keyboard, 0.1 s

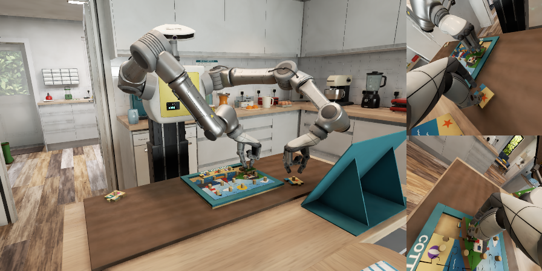R 174 353 922, 1 100 -1, 97 0 26, 0, tips 16 38 135, 17 61 136, 7 47 73, -10 45 65. L 332 347 841, 0 100 0, 99 0 -10, 10, tips 16 -32 134, 16 -70 136, 6 -47 80, -11 -44 71. Base. Camera 412, -1 24 97, 100 3 0

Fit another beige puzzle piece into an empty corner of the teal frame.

R> x1 L> x1
